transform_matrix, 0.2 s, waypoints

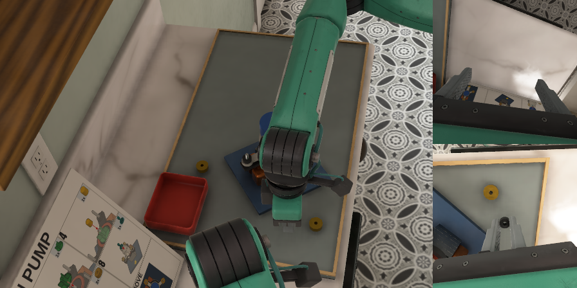R 517 -75 58, -1 0 -100, 0 100 0, 17. L 574 185 210, 0 0 -100, 0 100 0, 110. Base. Camera 495 464 980, 15 -60 -78, -99 -11 -10
right matrix: -1.000 -0.004 -0.013 0.517 -0.004 1.000 -0.001 -0.075 0.013 -0.001 -1.000 0.058; gripper: 0.017
left matrix: -1.000 0.000 -0.002 0.574 0.000 1.000 0.000 0.185 0.002 0.000 -1.000 0.210; gripper: 0.110
base: 0.000 0.000 0.000

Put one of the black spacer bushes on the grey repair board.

right matrix: -1.000 0.031 -0.005 0.519 0.031 1.000 0.000 -0.069 0.005 -0.001 -1.000 0.035; gripper: 0.000
left matrix: -1.000 0.000 -0.001 0.574 0.000 1.000 0.001 0.185 0.001 0.001 -1.000 0.210
